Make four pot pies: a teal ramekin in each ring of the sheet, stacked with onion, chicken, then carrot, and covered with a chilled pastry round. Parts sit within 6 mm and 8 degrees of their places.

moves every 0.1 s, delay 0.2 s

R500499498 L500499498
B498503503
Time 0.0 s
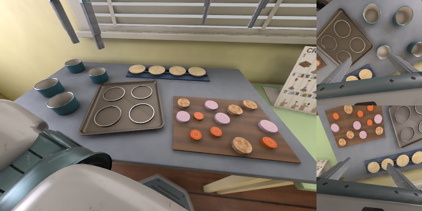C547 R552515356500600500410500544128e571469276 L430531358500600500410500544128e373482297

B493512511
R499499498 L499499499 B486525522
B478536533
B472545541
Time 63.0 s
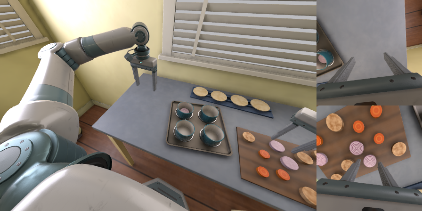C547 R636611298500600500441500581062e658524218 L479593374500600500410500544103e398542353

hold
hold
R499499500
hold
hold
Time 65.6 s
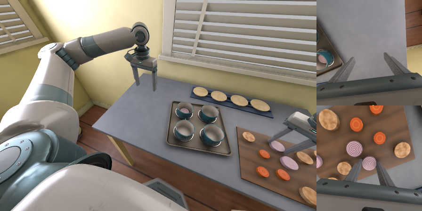C547 R635617298500600500441500581050e658525219 L479593373500600500410500544103e398542353

R482449503
R466453505e491474513
R450467508e488473525
R439482510e486475535
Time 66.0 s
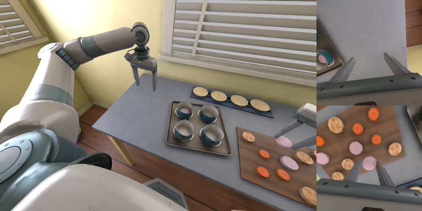C547 R632602299500600500441500581050e657519219 L479593374500600500410500544103e398542353

R433495511e485481542
R432501511e483483546
R431503511
R431503511
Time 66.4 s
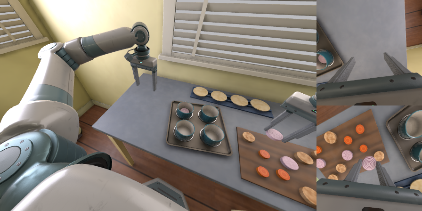C547 R612596302501600500441500581050e652511232 L479593374500600500410500544103e398542353

R431504511e474488553
R431504511e470487554
R431504511e466488554
R431503511e463490554
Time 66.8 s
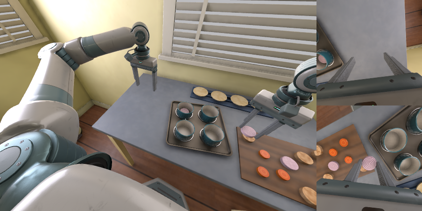C547 R588597306501600500441501581050e642505250 L479593373500600500410500544103e398542353

R432503511e459492553
R432503511e456493552
R432503511e452494550
R432504511e450497548
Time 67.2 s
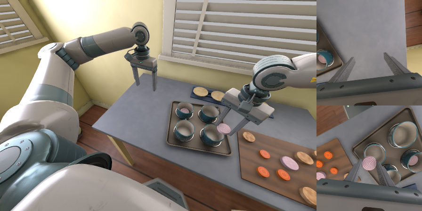C547 R564599310501600500441501581050e628501268 L479593373500600500410500544103e398542353

R436504510e450499543
R443505508e455501536
R455506506e464503528
R469507504e475505520
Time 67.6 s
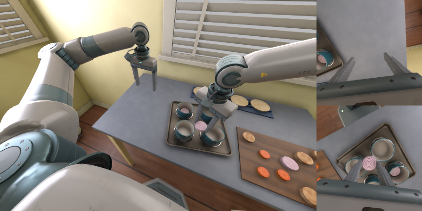C547 R542600314501600500441501581050e610500283 L479593373500600500410500544103e398542352

R482506502
hold
hold
R500499499
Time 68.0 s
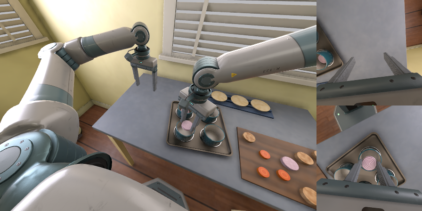C547 R531603315501600500441501581050e603501288 L479593373501600500410501544103e399542353

hold
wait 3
R502499498
hold
hold
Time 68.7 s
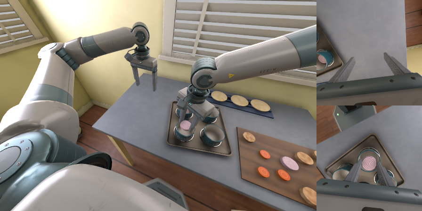C547 R530603315500600500441500581050e603501288 L479593373501600500410501544103e398542353

hold
hold
R500508498
R500516498
R500525498
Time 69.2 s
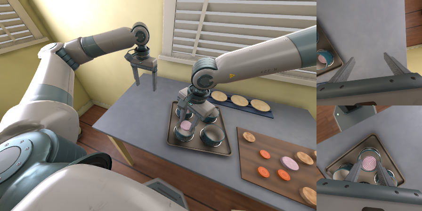C547 R531603315500600500441500581050e603501288 L479593373501600500410501544103e398542353

R500528499
R500525499
R500520499e498512507
R500512499e498506504
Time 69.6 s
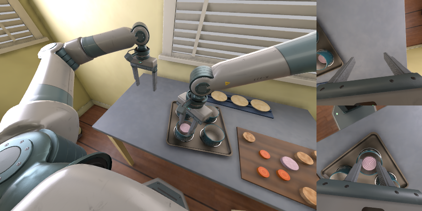C547 R531611315500600500441500581050e603507292 L479593373501600500410501544103e398542353

R500506498
R501502498
R501501499500500500504
hold
